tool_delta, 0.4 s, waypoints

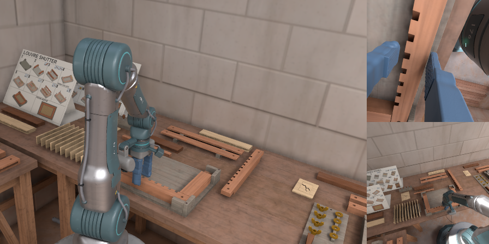R -90 712 1025, -1 100 0, -50 -1 -87, 44. Base. Camera 761, 4 42 91, 99 -10 0

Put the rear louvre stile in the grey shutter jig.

R523471441499500516500 B500500500
